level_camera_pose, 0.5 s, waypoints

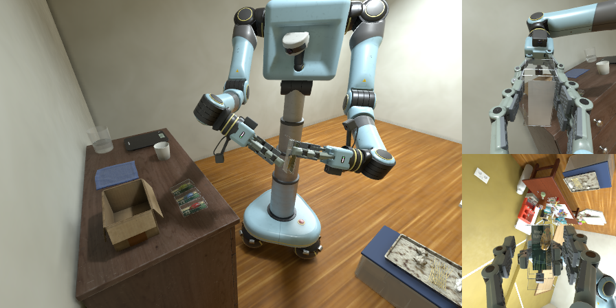R 116 307 488, 79 57 -23, 2 36 93, 64. L 158 281 497, -98 -18 9, 2 35 93, 41. Camera 514, -2 50 86, 100 4 0
R529577372579557477502536593064 L540570374402482509502535593041

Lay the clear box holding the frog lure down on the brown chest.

R534581370578558477501535594064 L540570374402482509502535593039
